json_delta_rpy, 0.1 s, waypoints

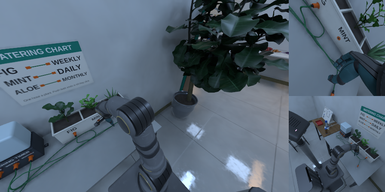R 461 12 101, -32 -18 -93, 95 -2 -32, 29, tips 13 18 104, 18 60 106, 4 60 105. Base. Camera 4 103 688, 59 -50 -63, -65 -76 0

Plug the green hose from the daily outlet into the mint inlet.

{"arm": {"position": {"x": -25.9, "y": -86.1, "z": -12.0}, "rotation": {"roll": -3.4, "pitch": -9.4, "yaw": -25.9}, "grip": 0.35, "thumb": {"thumb_x": -0.2, "thumb_y": 0.5, "thumb_z": 0.0}, "index": {"index_x": 0.0, "index_y": -0.2, "index_z": 0.0}, "middle": {"middle_x": 0.0, "middle_y": -0.8, "middle_z": 0.0}}, "base": {"forward": 0.0, "left": -0.6, "turn_left": 0.0}}
